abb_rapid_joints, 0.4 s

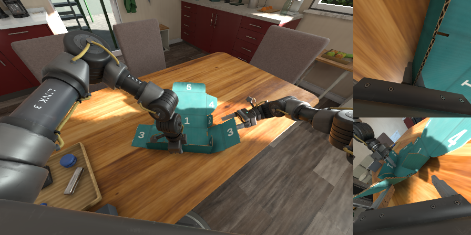R joints 78 35 -110 57 -27 71 -119, 583 -200 808, -23 90 -36, 92 8 -37, 98. L joints 100 7 -123 113 -45 -7 103, 423 26 776, 2 -21 -98, 100 2 2, 3. Torso joints 650. Base. Camera 126 9 1344, 66 8 -75, 11 -99 0
T_ROB_R: MoveAbsJ [77.6,34.6,-110.4,56.9,-26.9,70.9,-119.2], vmax, fine, tool0;
T_ROB_R: g_MoveTo 97.8;
T_ROB_L: MoveAbsJ [99.7,6.9,-123.0,113.4,-45.3,-6.9,102.8], vmax, fine, tool0;
T_ROB_L: g_MoveTo 3.0;
Set_torso [650.0];
Set_base [0.0,0.0,0.0];

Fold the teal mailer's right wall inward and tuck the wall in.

T_ROB_R: MoveAbsJ [71.9,22.5,-103.4,40.7,-29.1,81.3,-104.2], vmax, fine, tool0;
T_ROB_R: g_MoveTo 100.7;
T_ROB_L: MoveAbsJ [98.5,6.6,-123.5,111.3,-44.9,-5.3,101.0], vmax, fine, tool0;
T_ROB_L: g_MoveTo 0.0;
Set_torso [648.8];
